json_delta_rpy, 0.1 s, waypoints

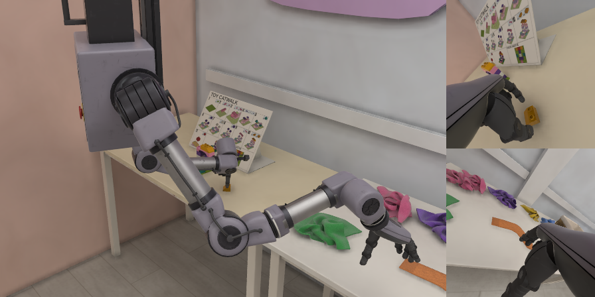R 592 -425 195, 0 0 -100, 100 0 0, 96, tips 15 -12 123, 26 105 124, 5 106 125, -16 106 122, -40 102 103. L 449 382 22, 0 0 -100, -21 -98 0, 30, tips 15 -15 125, 23 -77 126, 5 -44 74, -11 -40 66, -27 -37 60. Base. Camera -97 -1171 910, 29 86 -41, 95 -32 1

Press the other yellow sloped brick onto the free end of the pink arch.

{"right": {"position": {"x": -0.7, "y": 0.2, "z": 0.3}, "thumb": {"thumb_x": 0.0, "thumb_y": 0.1, "thumb_z": 0.0}}, "left": {"position": {"x": 0.0, "y": 0.0, "z": -16.0}, "rotation": {"roll": 0.0, "pitch": 0.1, "yaw": -0.4}, "grip": 0.24, "thumb": {"thumb_x": 0.0, "thumb_y": -4.5, "thumb_z": 0.0}, "index": {"index_x": 0.0, "index_y": 5.0, "index_z": 0.0}, "middle": {"middle_x": 0.0, "middle_y": 0.0, "middle_z": 0.1}, "ring": {"ring_x": -0.3, "ring_y": -0.9, "ring_z": -0.4}, "little": {"little_x": -0.3, "little_y": -0.1, "little_z": -0.6}}, "base": {"forward": -0.2, "left": 0.3, "turn_left": 0.0}}
